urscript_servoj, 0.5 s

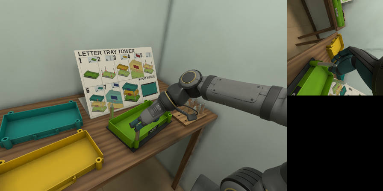R joints 21 -24 12 127 50 59 -119, 391 68 113, 46 -8 -88, 17 98 0, 15, tips 12 27 105, 18 55 105, 2 54 104. Torso joints 327. Camera 172 360 450, 52 -68 -51, -75 -66 12
servoj([0.3716, -0.4215, 0.2118, 2.2087, 0.8790, 1.0375, -2.0710])
rq_move(209)
set_thumb([0.012, 0.027, 0.105])
set_index([0.018, 0.055, 0.105])
set_middle([0.002, 0.054, 0.104])
set_torso([0.327])

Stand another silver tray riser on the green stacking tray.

servoj([0.4679, -0.5131, 0.1359, 2.1589, 0.8285, 1.1279, -1.9975])
rq_move(179)
set_thumb([0.012, 0.021, 0.105])
set_index([0.019, 0.058, 0.105])
set_middle([0.004, 0.058, 0.105])
